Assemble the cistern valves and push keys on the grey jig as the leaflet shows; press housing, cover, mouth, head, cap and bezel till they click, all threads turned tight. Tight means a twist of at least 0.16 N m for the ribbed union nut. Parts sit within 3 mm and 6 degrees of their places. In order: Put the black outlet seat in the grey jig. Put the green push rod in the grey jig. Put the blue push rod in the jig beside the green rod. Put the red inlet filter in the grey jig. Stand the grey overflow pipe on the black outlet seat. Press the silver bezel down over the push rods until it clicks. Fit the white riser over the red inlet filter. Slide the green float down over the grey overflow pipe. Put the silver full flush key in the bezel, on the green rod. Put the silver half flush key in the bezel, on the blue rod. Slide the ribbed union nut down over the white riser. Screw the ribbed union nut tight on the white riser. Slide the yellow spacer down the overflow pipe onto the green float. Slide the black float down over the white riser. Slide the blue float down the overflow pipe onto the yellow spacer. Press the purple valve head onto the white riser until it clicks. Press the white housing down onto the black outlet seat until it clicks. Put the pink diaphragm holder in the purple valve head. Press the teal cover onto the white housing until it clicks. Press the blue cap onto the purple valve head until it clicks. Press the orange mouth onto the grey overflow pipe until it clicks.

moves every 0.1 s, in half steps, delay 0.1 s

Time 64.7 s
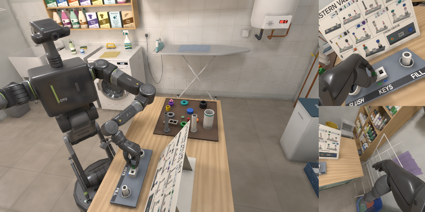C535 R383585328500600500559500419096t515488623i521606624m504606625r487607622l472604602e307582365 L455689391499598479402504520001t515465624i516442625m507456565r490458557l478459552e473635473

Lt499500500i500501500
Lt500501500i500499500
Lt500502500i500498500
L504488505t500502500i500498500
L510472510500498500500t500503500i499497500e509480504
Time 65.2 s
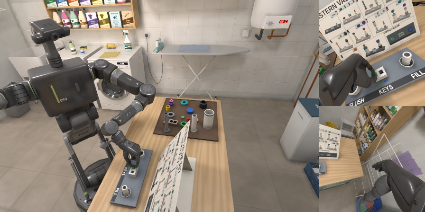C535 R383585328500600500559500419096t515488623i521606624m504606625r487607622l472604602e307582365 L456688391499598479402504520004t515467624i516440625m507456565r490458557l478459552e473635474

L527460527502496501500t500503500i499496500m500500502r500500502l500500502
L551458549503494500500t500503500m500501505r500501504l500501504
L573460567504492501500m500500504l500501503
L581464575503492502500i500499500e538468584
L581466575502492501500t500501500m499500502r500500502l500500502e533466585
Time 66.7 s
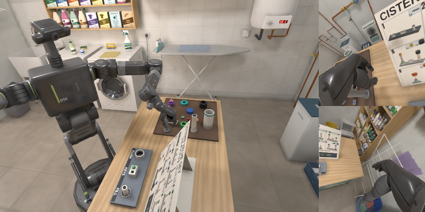C535 R383585329500600500559500419096t515488623i521606624m504606625r487607622l472604602e307582365 L507665441501599486400501500010t515471624i515435625m506457574r490460566l478461559e483615529

L574474582504486501500
L576480579506486502500
L580486577506484502500
L585490573504484501500
L588496570504486501500
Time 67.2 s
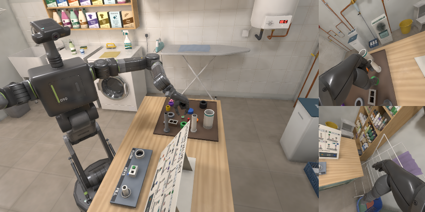C535 R383585329500600500559500419096t515488623i521606624m504606625r487607622l472604602e307582365 L527660461501600490401499487010t515471624i515435625m506457574r490460566l479461559e480611540

L590500567504488501500
L592504561506488499500
L593508559504488498500
L594514555503488500500
L594522555504488501500e513502468
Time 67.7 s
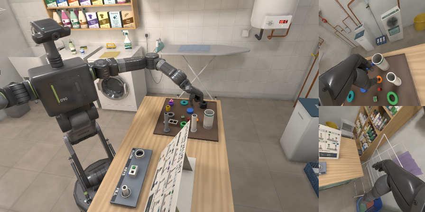C535 R384585329500600500559500419096t515488623i521606624m504606625r487607622l472604602e307582365 L550662477500600494403499477010t515471624i515435625m506457574r490460566l479461559e480612539

L592532551506488499500
L584542545506486499500
L571558538506484499500
L552564527506486499500
L530562514504488498500
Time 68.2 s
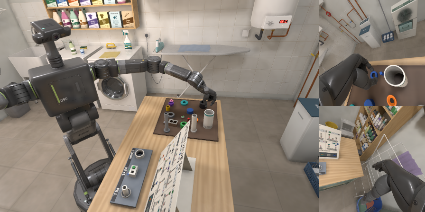C535 R384585329500600500559500419096t515488623i521606624m504606625r487607622l472604602e307582365 L572673489499600498406498465010t515471624i515435625m506457574r490460566l479461559e484616525

L511546505504492498500
L500522500
L497504500501498498500
hold
hold
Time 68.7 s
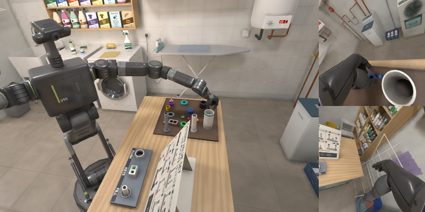C535 R383585329500600500559500419096t515488623i521606624m504606625r487607622l472604602e307582365 L575681491499600500408500460010t515471624i515435625m506457574r490460566l479461559e484619521

hold
hold
L497496498
L495494497
hold
hold
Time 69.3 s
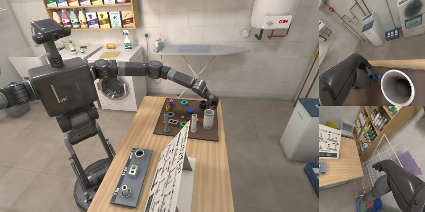C535 R384585329500600500559500419096t515488623i521606624m504606625r487607622l472604602e307582365 L574681490500600500408500460010t515471624i515435625m506457574r490460566l479461559e485619521

hold
L497510500
L496526499
L497540498
L496542499
L497536500
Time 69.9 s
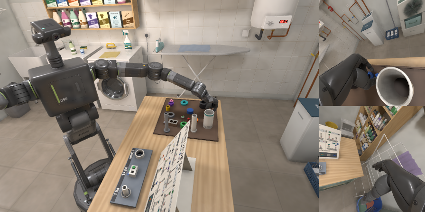C535 R384585329500600500559500419096t515488623i521606624m504606625r487607622l472604602e307582365 L574688490499600500408500460010t515471624i515435625m506457574r490460566l479461559e484622519

L497524500
L497512500
hold
hold
hold
hold
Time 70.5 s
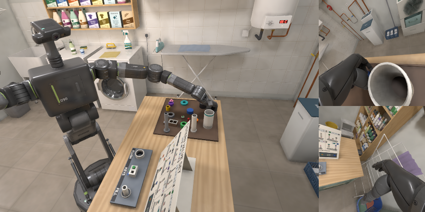C535 R384585329500600500559500419096t515488623i521606624m504606625r487607622l472604602e307582365 L574692490500600500408500460010t515471624i515435625m506457574r490460566l479461559e484624518

Lt500498500i500502500
Lt500496500i500504500
Li500504500
Lt500497500i500505500
Lt500497500i501505500
Lt500497500i501505500
Lt500497500i501505500
